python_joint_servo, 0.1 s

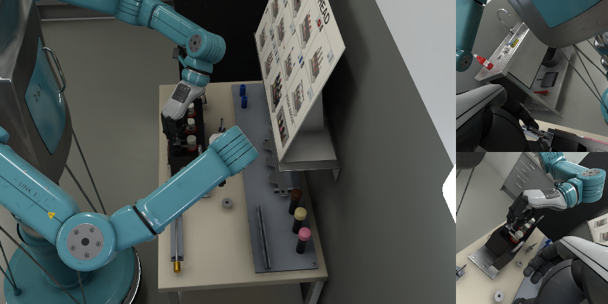R joints 63 39 -47 83 93 -86 -55, 505 -194 219, 0 0 -100, 1 100 0, 32, tips 15 23 124, 24 70 125, 7 71 125. L joints 68 12 -67 77 98 -82 -71, 416 -35 173, -1 -9 -100, 62 78 -7, 8, tips 15 -30 125, 15 -64 126, 6 -43 68. Torso joints 359. Base. Camera 447 -846 1075, 7 64 -77, 100 -9 2
right.servo_j([1.108, 0.682, -0.820, 1.451, 1.626, -1.501, -0.964])
right.gripper.move(0.032)
right.move_thumb(0.015, 0.023, 0.124)
right.move_index(0.024, 0.070, 0.125)
right.move_middle(0.007, 0.071, 0.125)
left.servo_j([1.181, 0.205, -1.165, 1.350, 1.704, -1.437, -1.236])
left.gripper.move(0.008)
left.move_thumb(0.015, -0.030, 0.125)
left.move_index(0.015, -0.064, 0.126)
left.move_middle(0.006, -0.043, 0.068)
torso.move(0.359)
base.move(0.000, 0.000, 0.000)

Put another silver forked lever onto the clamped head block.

right.move_index(0.024, 0.071, 0.125)
right.move_middle(0.007, 0.070, 0.125)
left.gripper.move(0.010)
left.move_thumb(0.015, -0.029, 0.125)
left.move_middle(0.006, -0.042, 0.072)
